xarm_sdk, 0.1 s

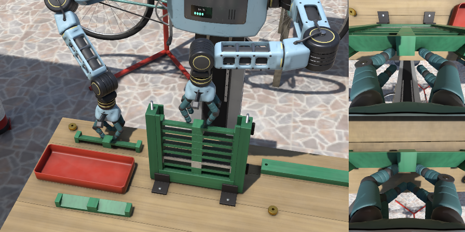R 310 -328 791, 2 -1 -100, -1 -100 1, 25, tips 19 -20 130, 19 21 131, -19 5 126, -19 -5 126. L 412 4 1031, 0 0 -100, -1 -100 0, 42, tips 19 29 131, 19 -29 131, -19 -29 131, -19 29 131. Base. Camera 1393 150 1987, -70 -16 -69, -21 98 -2
right.set_servo_cartesian([309.8, -327.6, 790.9, 179.3, -1.0, -0.3])
right.set_gripper_position(192)
right.move_thumb(19.0, -20.3, 130.3)
right.move_index(18.6, 21.1, 130.8)
right.move_middle(-18.6, 5.2, 125.9)
right.move_ring(-18.6, -5.2, 125.6)
left.set_servo_cartesian([411.8, 4.3, 1031.2, 179.8, 0.1, -0.5])
left.set_gripper_position(317)
left.move_thumb(19.0, 29.0, 131.2)
left.move_index(18.6, -28.8, 131.0)
left.move_middle(-18.6, -29.0, 131.3)
left.move_ring(-18.6, 29.0, 131.2)
base.move(0.0, 0.0, 0.0)

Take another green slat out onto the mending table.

right.set_servo_cartesian([309.7, -327.7, 791.0, 179.2, -1.0, -0.3])
right.set_gripper_position(78)
right.move_thumb(19.0, -7.3, 126.2)
right.move_index(18.6, -0.9, 122.8)
right.move_middle(-18.6, -4.8, 120.9)
right.move_ring(-18.6, 4.8, 120.6)
left.set_servo_cartesian([412.5, 5.1, 1031.7, 179.8, 0.1, -0.5])
left.set_gripper_position(204)
left.move_thumb(19.0, 18.0, 131.2)
left.move_index(18.6, -17.8, 131.0)
left.move_middle(-18.6, -18.0, 131.3)
left.move_ring(-18.6, 18.0, 131.2)
